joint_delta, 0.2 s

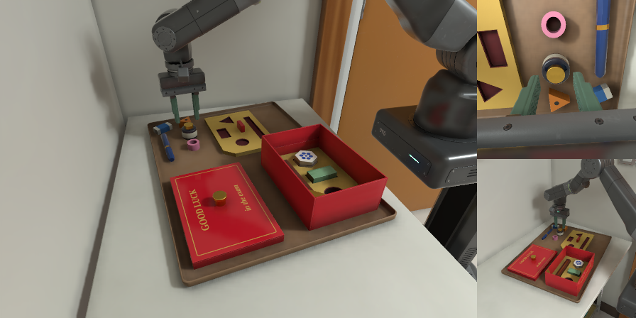R joints 12 62 56 0 63 -111, 685 -201 68, 0 0 -100, 99 16 0, 42. Torso joints 434. Base. Camera 670 538 433, -14 -81 -58, -98 18 -2

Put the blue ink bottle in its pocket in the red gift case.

R500506504500490500500
